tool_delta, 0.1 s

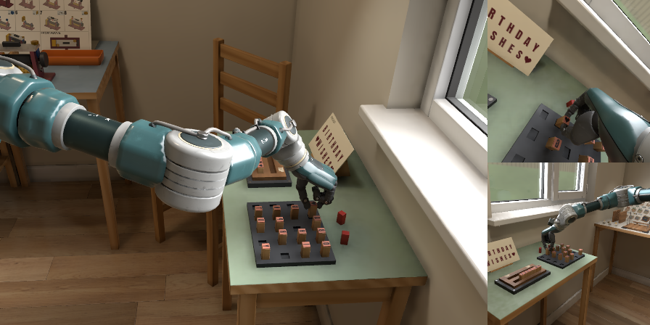R 180 637 846, 0 100 0, 100 0 8, 4, tips 15 33 124, 16 59 125, 6 44 71, -10 40 63, -21 40 57. Base. Camera 687, 2 53 85, 100 -3 0

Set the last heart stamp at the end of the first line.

R507498470500500500496t501507498i501493498m500500498r500500498l500500498 B500500500
